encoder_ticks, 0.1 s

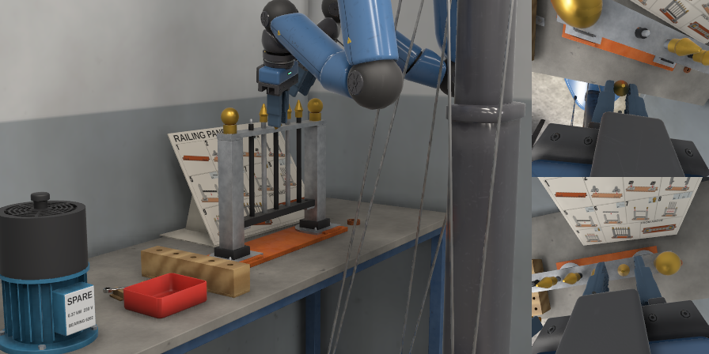R joints -31 -13 140 -16 -100 25, 387 -99 372, 50 0 -87, 0 -100 0, 38. L joints -20 -21 140 8 -105 32, 306 101 321, 18 -20 -96, 13 -97 23, 19. Torso joints 822. Base. Camera -681 1491 483, 58 -79 -17, -81 -59 -1
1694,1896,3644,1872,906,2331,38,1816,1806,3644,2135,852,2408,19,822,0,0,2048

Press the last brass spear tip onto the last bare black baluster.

1692,1896,3645,1870,906,2332,38,1730,1816,3666,1993,931,2355,0,822,0,0,2048
